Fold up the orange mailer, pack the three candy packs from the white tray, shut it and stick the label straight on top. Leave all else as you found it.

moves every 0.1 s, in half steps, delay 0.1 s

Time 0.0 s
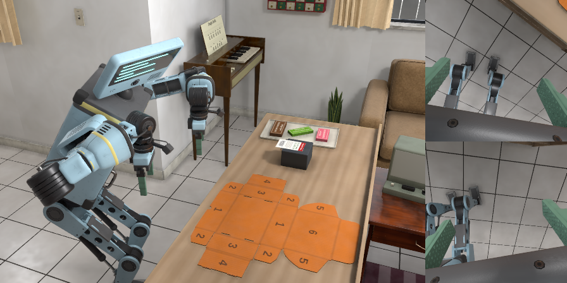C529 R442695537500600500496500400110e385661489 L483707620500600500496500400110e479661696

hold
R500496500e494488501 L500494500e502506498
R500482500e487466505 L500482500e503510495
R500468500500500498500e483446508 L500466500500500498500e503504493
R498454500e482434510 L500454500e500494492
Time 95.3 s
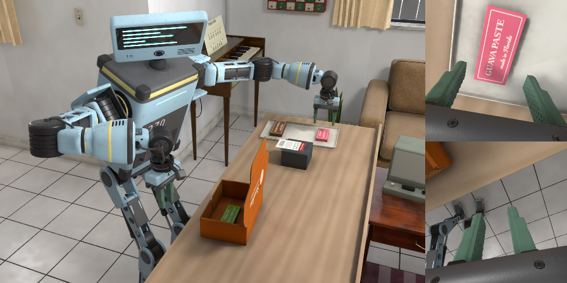C529 R460696512500600500445500416029e383635507 L626724699499600501405499532072e553659718

L496546480
L498538492500500500500
L500530498
L500524500
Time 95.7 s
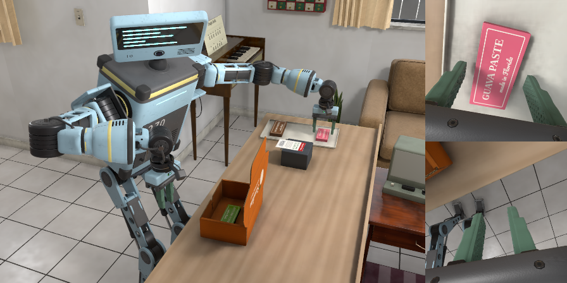C529 R460696512500600500445500416029e383635507 L625733696500600501405500533072e553663717

L500514500
hold
hold
L500500500500500500497
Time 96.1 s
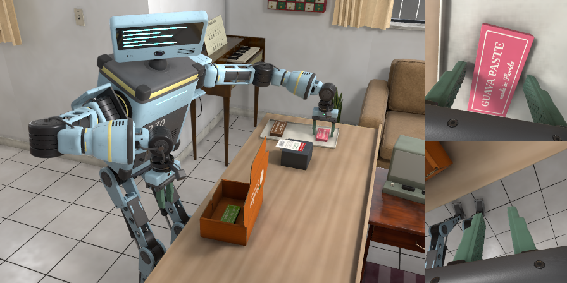C529 R460696512500600500445500416029e383635507 L625734696500600501405500533072e553664716

L500500500500500500496
hold
L500500500500500500497
hold
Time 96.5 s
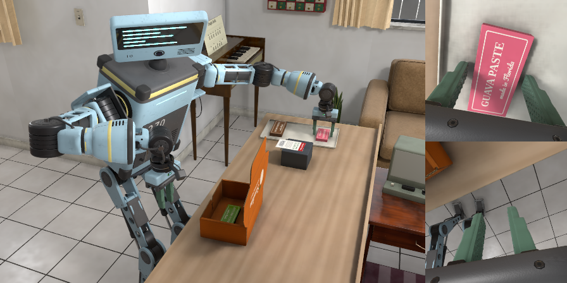C529 R460696512500600500445500416029e383635507 L626734696500600501405500533065e553664716

L500500500500500500497
hold
L500500500500500500497
hold
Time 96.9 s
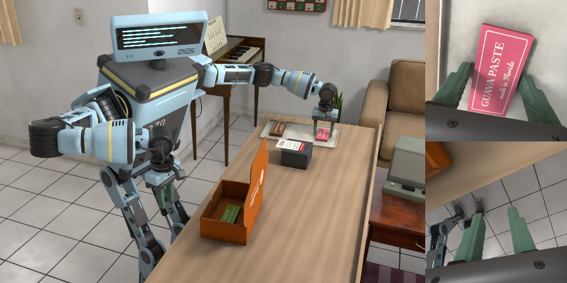C529 R460696512500600500445500416029e383635507 L626734696500600501405500533059e553664716

L500500500500500500497
hold
L500500500500500500497
hold
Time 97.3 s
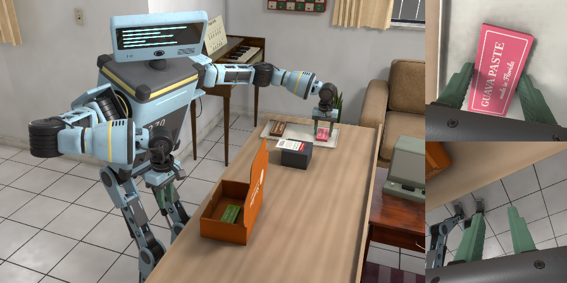C529 R460696512500600500445500416029e383635507 L626734696500600501405500533053e553664716

L498500500500500500497
hold
L500500502
hold
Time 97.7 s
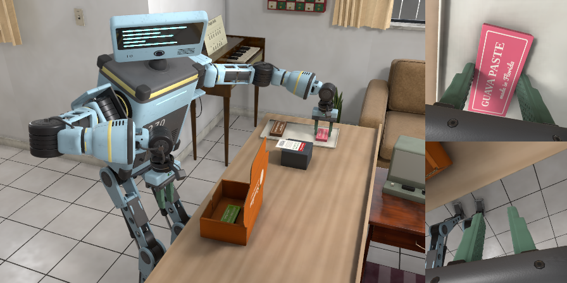C529 R460696512500600500445500416029e383635507 L625734696500600501405500533052e553664717

hold
hold
L500482498
L497462497
L490438490
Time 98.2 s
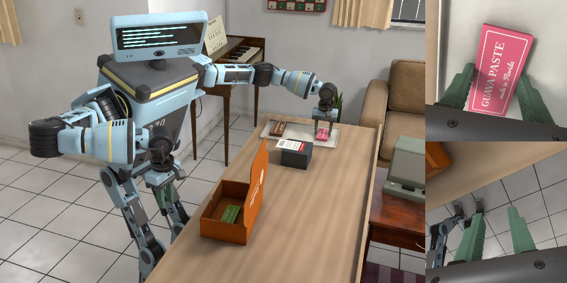C529 R460696512500600500445500416029e383635507 L625732696500600501405500533052e553662718

L477420480
L459414462e485464536
L442422449e484468536
L426444435e483480533
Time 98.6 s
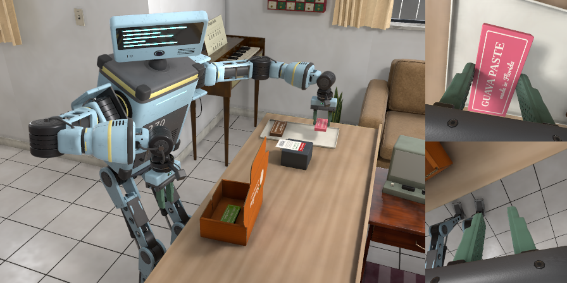C529 R460696512500600500445500416029e383635507 L619715689501600500405500533052e550655725

L415466423
L406486417
L405496415
L403502415
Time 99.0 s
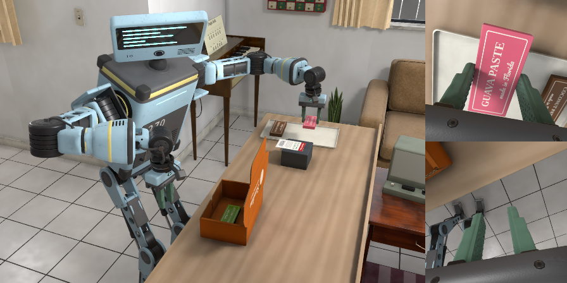C529 R460696512500600500445500416029e383635507 L600708672501600501405501533052e548654729

L403502413
L403502413e516498470
L405502413498498502500e520496461
L405500413e523500454
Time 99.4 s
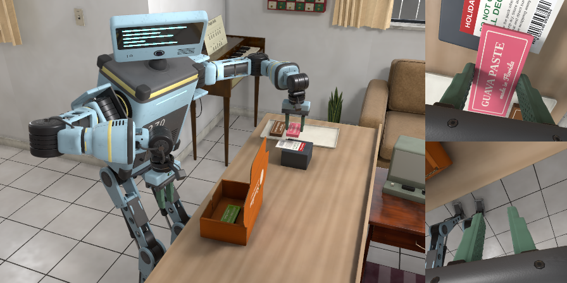C529 R460696512500600500445500416029e383635507 L579708654501600500405501532052e551654724

L403502413500500502500e526504441
L403500415e526502433
L405500415e526502423
L405500415e524504413
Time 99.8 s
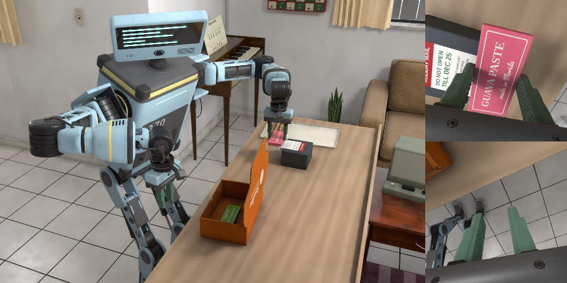C529 R460696512500600500445500416029e383635506 L557709634500600500405500532052e556655708

L405500415e519504403
L409500414e513502395
L414500410e506502388
L427500403e497502384
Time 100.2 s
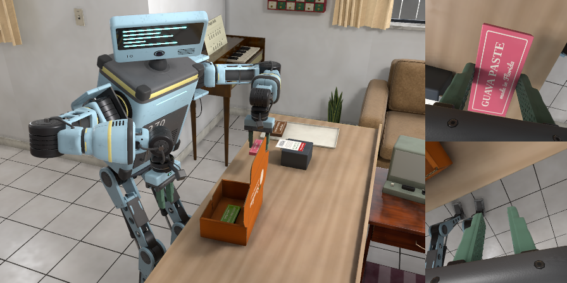C529 R460696512500600500445500416029e383635506 L535709612500600500405500532052e559656685

L442502398e487502384
L456502395e479502388
L464502391e472502393
L467502390e462502396
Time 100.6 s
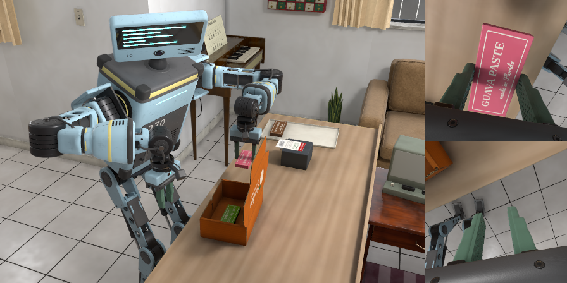C529 R460696512500600500445500416029e383635506 L525709592500600500405500532052e555656659

L469500390e455500399
L469502390e448500403
L469504390e440500405
L469500390e430496407
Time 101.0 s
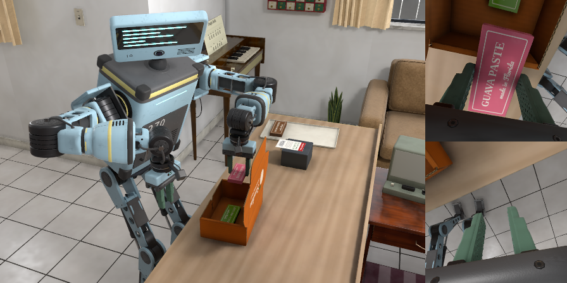C529 R460696512500600500445500416029e383635507 L518710567499600501405499532052e543656637

L470502394e421498411
L475502405e419498424
L482502426e430498442
L491502461e461498470
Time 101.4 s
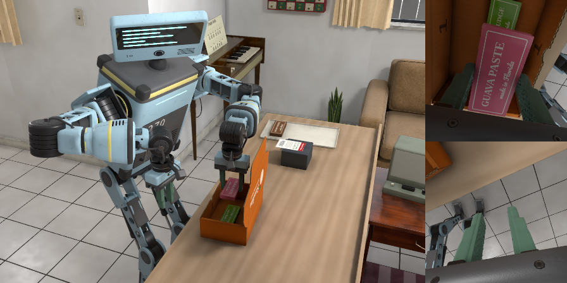C529 R460696512500600500445500416029e383635507 L511711546499600501405499532052e525656619

L501500487
hold
hold
hold
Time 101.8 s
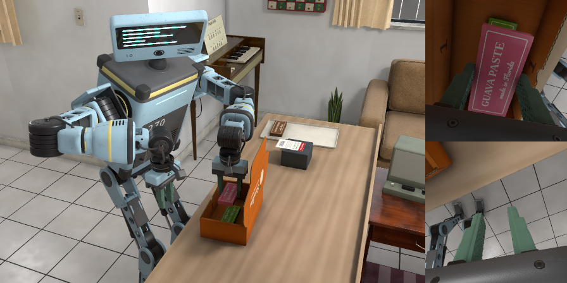C529 R460696512500600500445500416029e383635507 L511711543500600500405500532052e524655618

hold
L500520500
L500544500
L500562500
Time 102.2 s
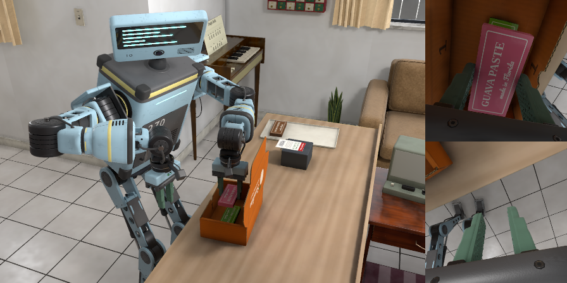C529 R460696512500600500445500416029e383635507 L511716543500600500405500532052e524658618

L502566502
L500556502
L500542500
L500530500
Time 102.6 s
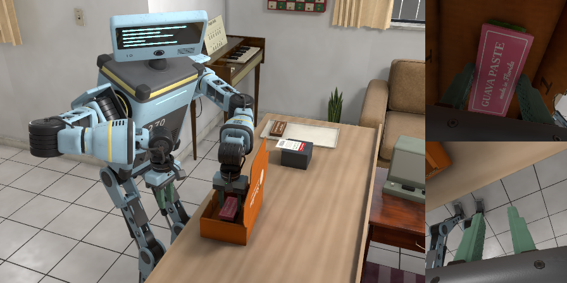C529 R460696512500600500445500416029e383635507 L511729543500600500405500532052e522665618

L500520500
L500510500
L500504500500500500520
hold
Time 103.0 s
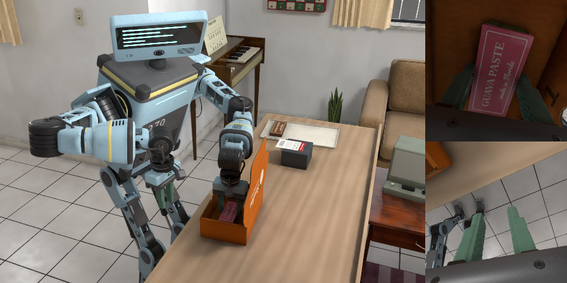C529 R460696512500600500445500416029e383635507 L511731543500600500405500532056e522667618

hold
hold
L500494500
L500468500e508478500
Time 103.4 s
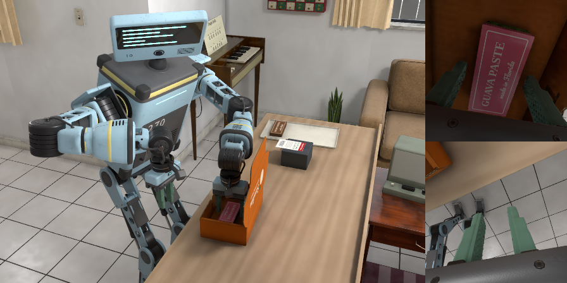C529 R460696512500600500445500416029e383635507 L511731543500600500405500532072e522667618

L500438500e513460501
L502412508e518452506
L502402520e526450517
L511428551e552464542
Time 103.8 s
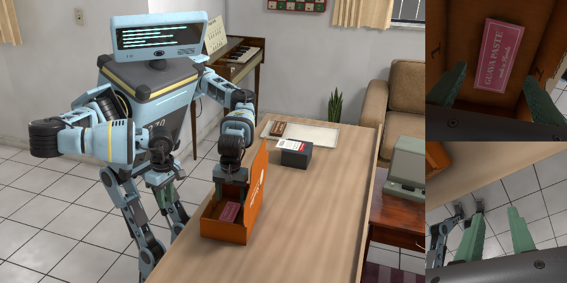C529 R460696512500600500445500416029e383635507 L511713545500600500405500532072e526657620

L518464582e574484565
L523480603e582494584
L524484616e581496595
L525486621e572498601
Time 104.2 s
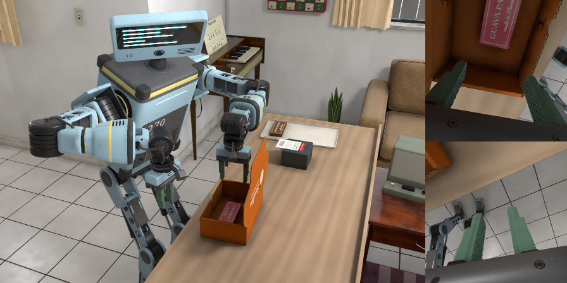C529 R460696512500600500445500416029e383635507 L516706566500600499405500532072e544654638

L525486623e562498605
L525486623e553496609
L525490623e543498611
L523488612e531496604
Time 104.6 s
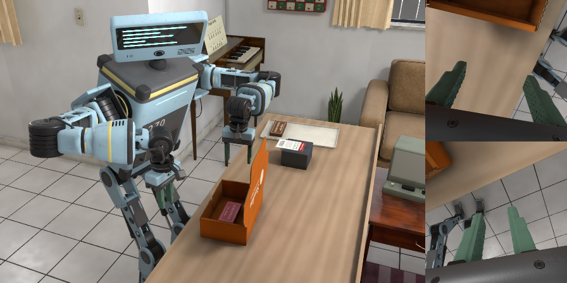C529 R460696512500600500445500416029e383635507 L521703593500600499405500532072e555653662

L519492594e522498591
L512496563
L506498525
L501500504
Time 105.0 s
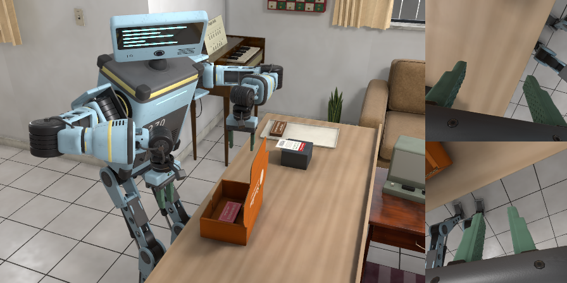C529 R460696512500600500445500416029e383635507 L524701607500600500405500532072e559653675

hold
hold
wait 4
L500500502
B499502499
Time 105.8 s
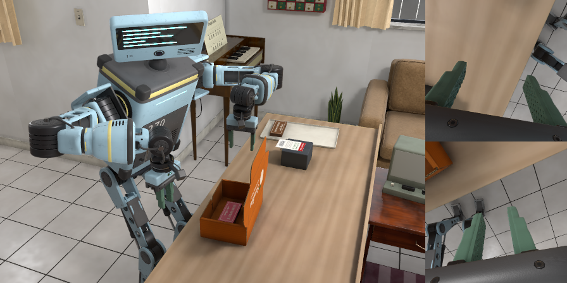C529 R460696512500600500445500416029e383635507 L524702607500600500405500532072e559653675

B498505498
B497508498
L500500502 B495510497
B494512496
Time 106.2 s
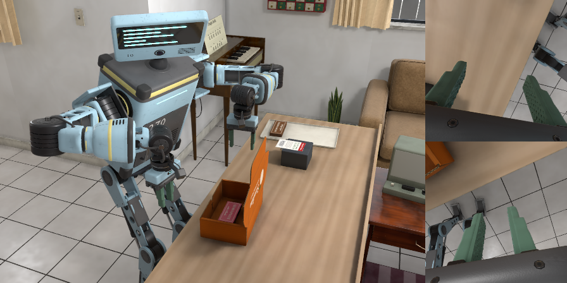C529 R460696515500600500445500417029e383635510 L525702609500600500405500532072e560653678

L498500500 B493515495
B492518495
B490521494
B489523493
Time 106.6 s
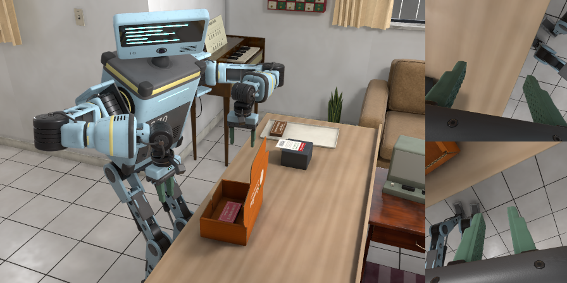C529 R460696523500600500443500418029e382635519 L526702616500600500406500534072e562653684

B488525492
B488527492
B487529491
B486530491
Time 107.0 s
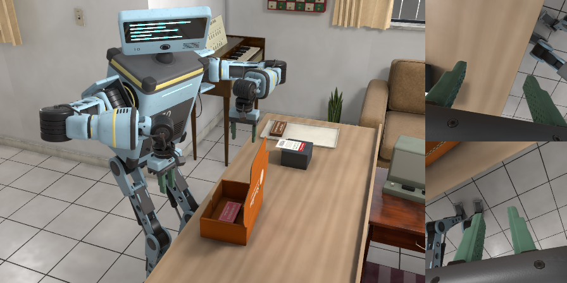C529 R459696535500600500441500419029e382635533 L528702626500600500407500536072e566653693

B485532490
B484534489
B483536489
B483537489
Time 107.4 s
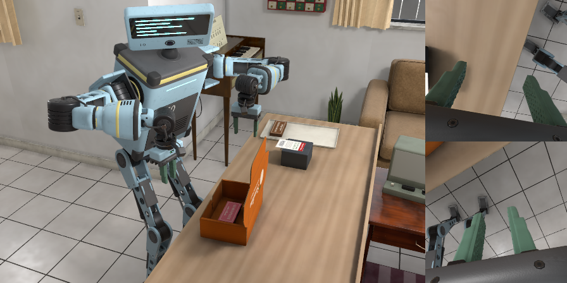C529 R459696550500600500439500421029e382635551 L531702639500600500408500539072e571653705

B483537489
B482538488
B482539488
B482539488
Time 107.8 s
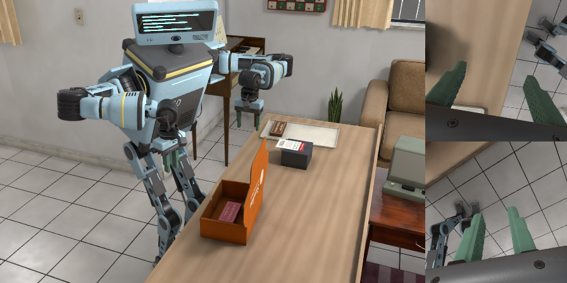C529 R460696570500600500435500424029e383635571 L535702656500600500410500543072e577653718

B482539488
B482539488
B482539488
B482538488
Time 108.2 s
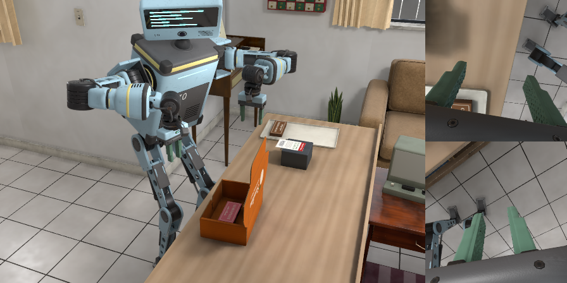C529 R462696585500600500433500426029e385635591 L539702669500600500411500546072e584653731

B483537489
B483537489
B483536489
B484534489
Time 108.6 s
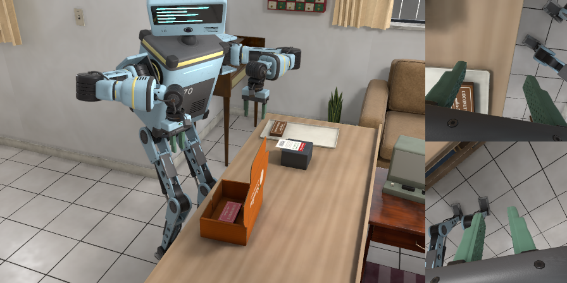C529 R464696603500600500430500429029e387635611 L545702684500600500413500550072e591653743

B485533490
B486532491
B486530491
B487527491
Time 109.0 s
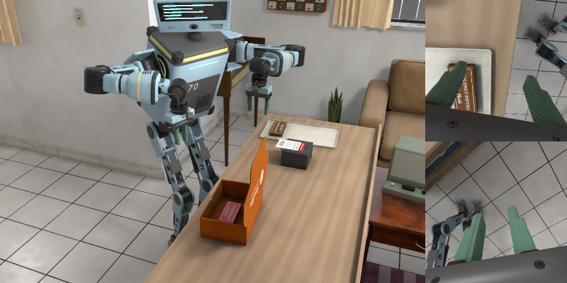C529 R466696616500600500428500430029e389635627 L549702694500600500414500552072e598653753

B488525492
B489523493
B490521494
B491519494
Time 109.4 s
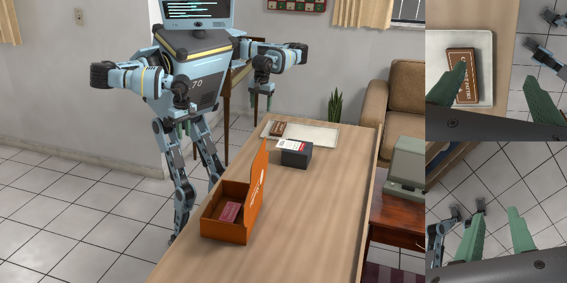C529 R468696627500600500427500432029e391635639 L553702704500600500416500554072e603653761

B493516495
B494513496
B495511497
B496508497
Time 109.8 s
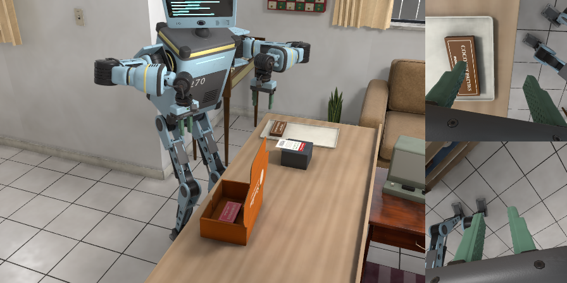C529 R469696633500600500426500433029e393635646 L555702708500600500416500555072e606653765

B497505498
hold
hold
hold
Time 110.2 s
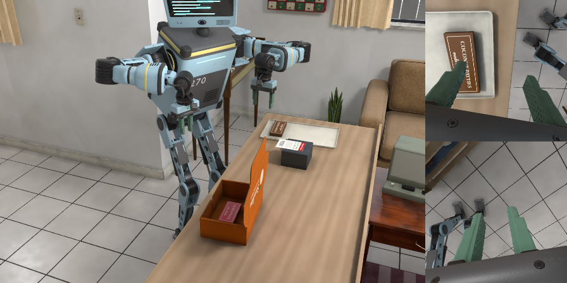C529 R469696633500600500426500433029e393635648 L555702709500600500417500555072e606653766

hold
hold
L536502513500486500500
L575506522500472500500
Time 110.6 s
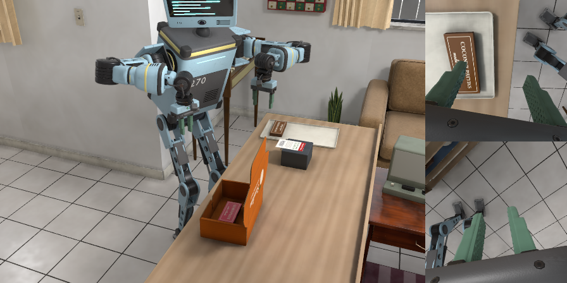C529 R469696633500600500426500433029e393635648 L560702710500600500413500549072e607653768

L605508532500462500500
L619510537500454500500
L626510540500452500500e517500597
L628510539500452500500e509498588
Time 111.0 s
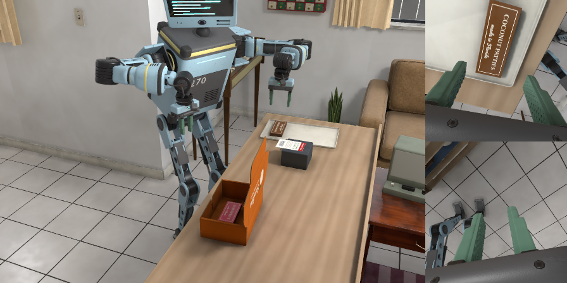C529 R469696634500600500426500433029e393635648 L583704718499600500402499521072e612654789

L628508539500452500500e504502573
L628510539500452498500e500502564
L628512539500450498500e499502549
L627508537500450498500e497500542
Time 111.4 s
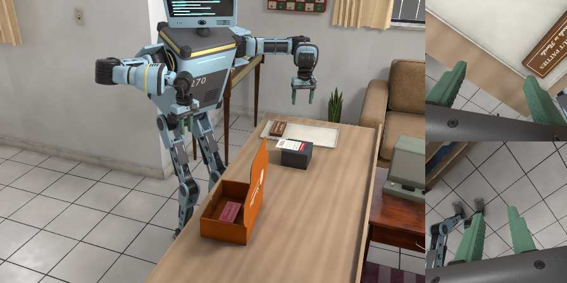C529 R469696634500600500426500433029e393635648 L612706727500600500401500483072e612655803

L628512539500452500500e498502527
L628508539500452500500
L626512540500452500500
L627510537500452498500
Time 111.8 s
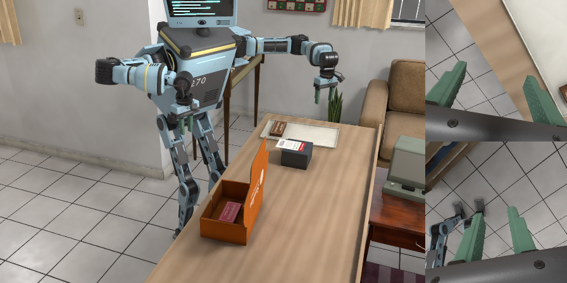C529 R469696634500600500426500433029e393635648 L640709736499600500414499448072e612655807

L625510536502452498500
L618512533500454498500
L601518529500460498500e502500454
L583522523500464498500
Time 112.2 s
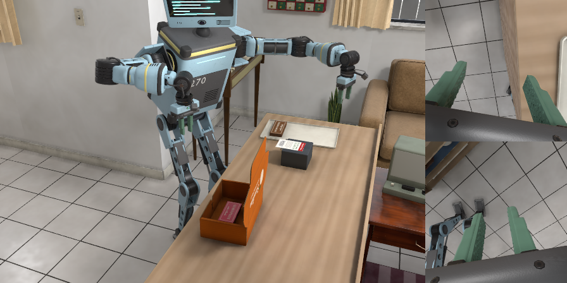C529 R469696634500600500426500433029e393635648 L666712744499600500437500422072e612656800

L571522517500468498500
L552520511502476500500
L532516505502484500500
L523512501500488498500
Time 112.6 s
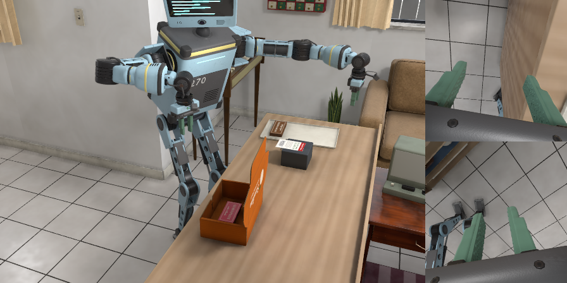C529 R469696633500600500426500433029e393635648 L677716748499600501454500411072e612658787

L523512503500488498500
L523512503500488498500
L513508501500492500500
hold
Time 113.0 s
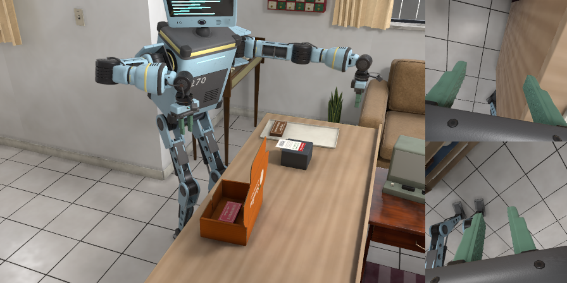C529 R469696633500600500426500433029e393635648 L681719749499600500462500408072e609658774

L500500502
hold
hold
hold
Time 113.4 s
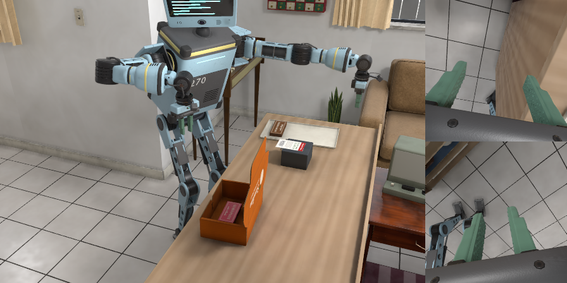C529 R469696634500600500426500433029e393635648 L682719749500600500461500408072e609658774

hold
L500500498
hold
hold
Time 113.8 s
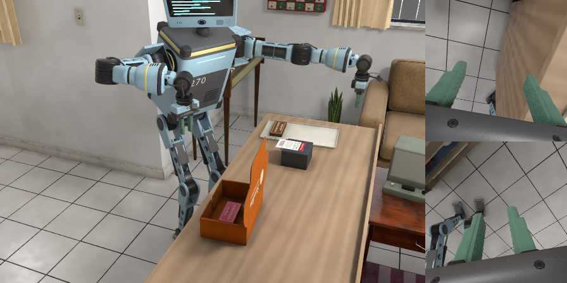C529 R469696634500600500426500433029e393635648 L681719749500600500461500408072e609658773

L494498493500504500500e511502541
L482498492500508500500e520502580
L474498495500510500500
L474496495500510500500
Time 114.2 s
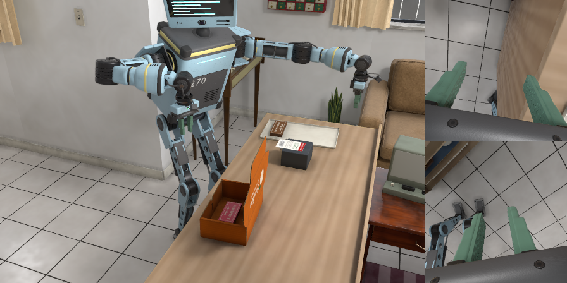C529 R469696634500600500426500433029e393635648 L678718748500600500457500410072e611658785

L474500494500510500500
L472498492500512500500
L454496488500520500500
L433494482498528502500
